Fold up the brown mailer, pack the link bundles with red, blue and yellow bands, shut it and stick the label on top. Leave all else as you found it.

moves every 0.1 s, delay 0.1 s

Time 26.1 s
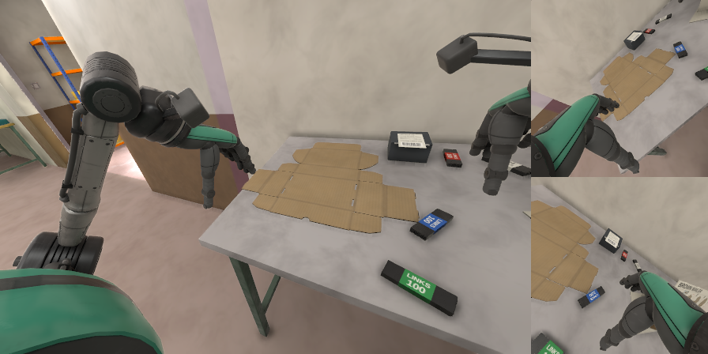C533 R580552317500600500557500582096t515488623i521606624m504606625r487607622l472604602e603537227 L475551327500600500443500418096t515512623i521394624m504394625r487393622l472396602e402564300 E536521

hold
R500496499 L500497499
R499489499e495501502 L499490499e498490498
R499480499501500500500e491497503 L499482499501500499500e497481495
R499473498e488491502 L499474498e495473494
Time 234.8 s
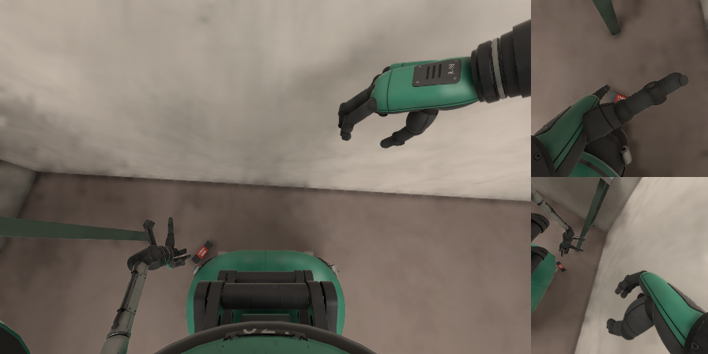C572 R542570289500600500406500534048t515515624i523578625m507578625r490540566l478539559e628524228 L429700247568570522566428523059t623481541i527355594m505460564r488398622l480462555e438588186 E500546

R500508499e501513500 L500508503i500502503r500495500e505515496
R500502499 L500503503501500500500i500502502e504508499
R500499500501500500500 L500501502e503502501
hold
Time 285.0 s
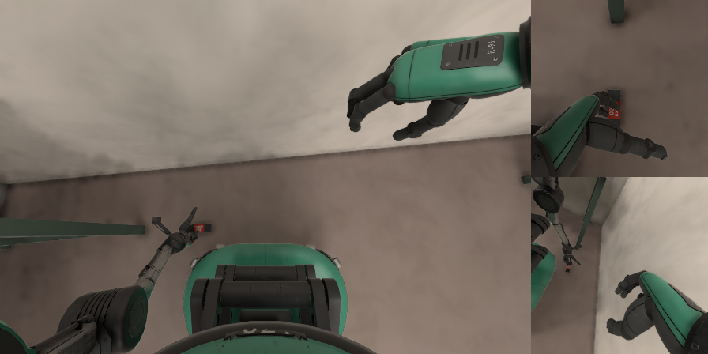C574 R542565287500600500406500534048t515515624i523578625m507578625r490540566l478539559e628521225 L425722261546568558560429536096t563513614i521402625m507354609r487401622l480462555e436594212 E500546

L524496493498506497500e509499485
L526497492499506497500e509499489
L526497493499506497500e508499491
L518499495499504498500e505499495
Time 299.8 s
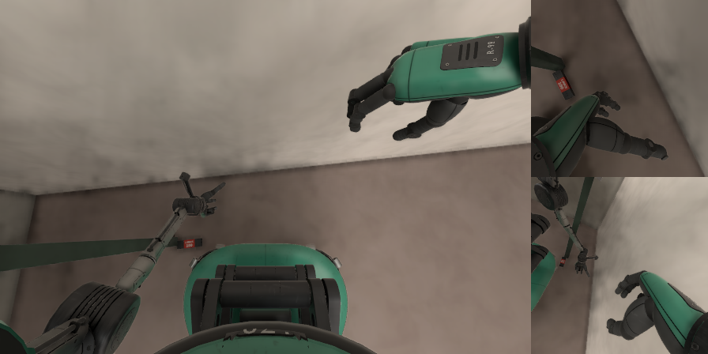C574 R542566287500600500406500534048t515515624i523578625m507578625r490540566l478539559e628521225 L450706285566569529568428514096t563513614i521402625m507354609r487401622l480462555e431594215 E500546

Lt508499496i502486496r498486496l500500506
Lt506499497i503487496m498505503r498486495l498500507
Lt508498495i502490495m499503501r498487494l498500507
Lr498487493l498499507
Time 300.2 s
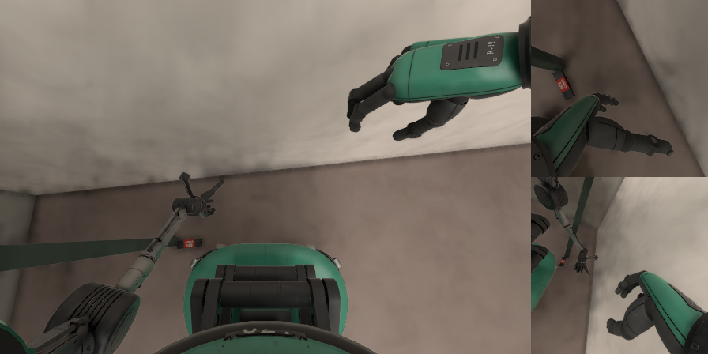C574 R542566287500600500406500534048t515515624i523578625m507578625r490540566l478539559e628521225 L450706284566569529568428514096t575511608i524386621m504364617r485382617l479463564e431593215 E500546

Li501494497r499487492l499498507
Lr499488491l499497507
Li501494497r499489491l499497507
Li500495496r499492493l500496507
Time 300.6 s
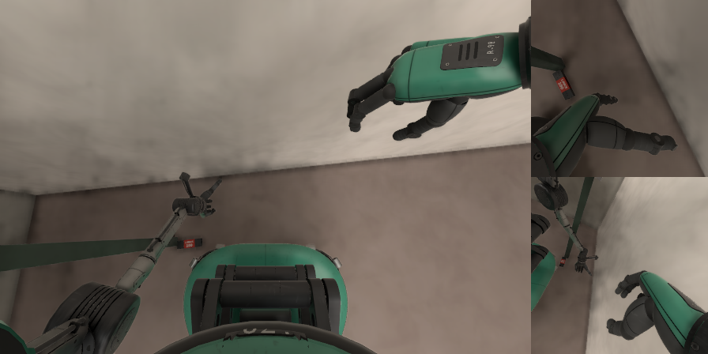C574 R542566287500600500406500534048t515515624i523578625m507578625r490540566l478539559e628521225 L450706284566569529568428514096t580510604i525380618m504365617r483365606l477460573e431593215 E500546

Li500495496r499495495l500496506
Li500494495r500496497l500495506
Li501490493r500497498l500494506
L500500500501501500500i501490492r500498498l500494506
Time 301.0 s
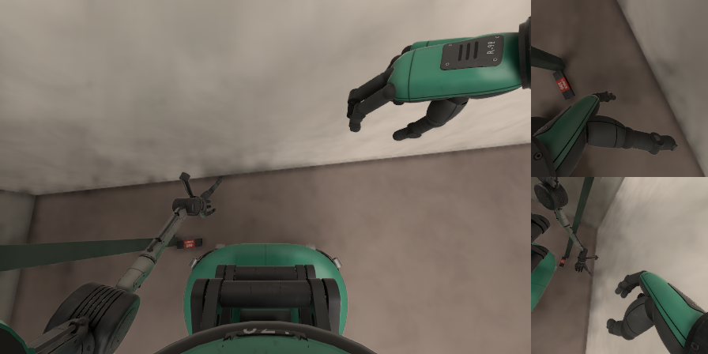C574 R542566287500600500406500534048t515515624i523578625m507578625r490540566l478539559e628521225 L450706284566569529568428514096t580510604i525375613m504365617r482358600l477455581e431593215 E500546

L501500500501503501500i501491492l500494505
L501500499501507502500i501493493r500499499l499493505
L501500498501510502500i501492492l499493505e502500499
L500500498502513503500i501494493l499492504
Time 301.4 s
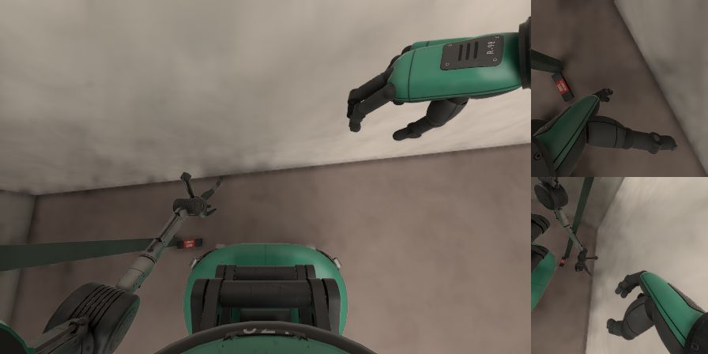C574 R542566287500600500406500534048t515515624i523578625m507578625r490540566l478539559e628521225 L450706284567570526570429509096t580510604i526362602m504365617r482355597l477446589e431593215 E500546

L501500496502517504500l499492504e504501499
L500500496502521505500l499492504e504500499
L501500495502524505500l499491503e504501499
L499501494503527506500l499491502e503501499
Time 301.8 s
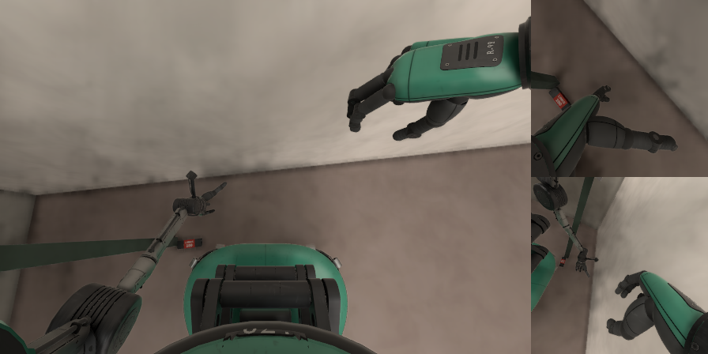C574 R542566287500600500406500534048t515515624i523578625m507578625r490540566l478539559e628521225 L451707282568573510574433489096t580510604i527357597m504365617r482355597l475436595e432594214 E500546

L499501493503530507500l498491502e504501498
L498501492503532508500l498490501e504501499
L496502492502534509500l498490501e504501499
L494502491502536509500l498490500e504501499
